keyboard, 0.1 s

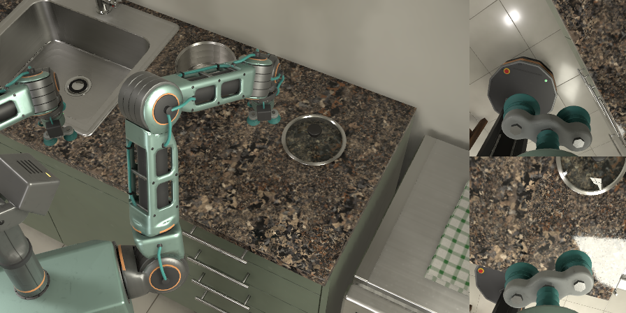R 18 1344 1086, 2 100 8, 100 -3 5, 40. L -469 1355 1053, 0 100 0, 96 0 27, 40. Camera 1615, -3 81 59, 100 4 0

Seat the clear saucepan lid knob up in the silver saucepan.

R> d11 f18 w6 i2 e4
